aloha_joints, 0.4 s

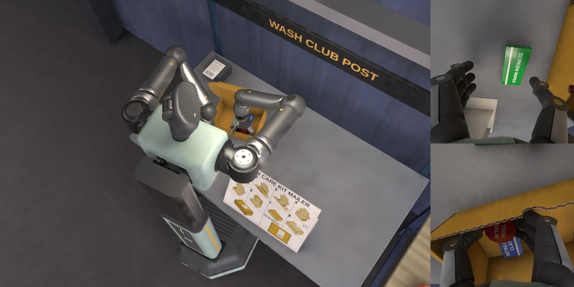R joints 81 13 -116 100 -63 -13 89, 420 -29 33, 1 2 -100, 7 100 2, 47, tips 0 -38 145, 23 22 146, 0 27 146, -23 27 144. L joints 86 11 -124 131 -56 -28 16, 252 22 72, -1 -15 -99, 100 -9 0, 100, tips 0 60 145, 23 -58 147, 0 -57 147, -23 -57 147. Torso joints 820. Base. Camera -398 -545 1864, 34 30 -89, 48 -87 -11
[1.503, 0.192, -2.158, 2.279, -0.972, -0.484, 0.280, 0.79, 0.000, 0.060, 0.145, 0.023, -0.058, 0.147, 0.000, -0.057, 0.147, -0.023, -0.057, 0.147, 1.421, 0.230, -2.019, 1.737, -1.096, -0.231, 1.557, 0.37, 0.000, -0.038, 0.145, 0.023, 0.022, 0.146, 0.000, 0.027, 0.146, -0.023, 0.027, 0.144, 0.820, 0.000, 0.000, 0.000]

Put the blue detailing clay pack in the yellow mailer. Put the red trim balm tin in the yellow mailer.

[1.504, 0.189, -2.158, 2.283, -0.975, -0.486, 0.286, 0.79, 0.000, 0.060, 0.145, 0.023, -0.058, 0.147, 0.000, -0.058, 0.147, -0.023, -0.058, 0.147, 1.421, 0.215, -2.012, 1.739, -1.125, -0.214, 1.583, 0.26, 0.000, -0.027, 0.144, 0.023, 0.023, 0.146, 0.000, 0.023, 0.146, -0.023, 0.023, 0.145, 0.820, 0.000, 0.000, 0.000]
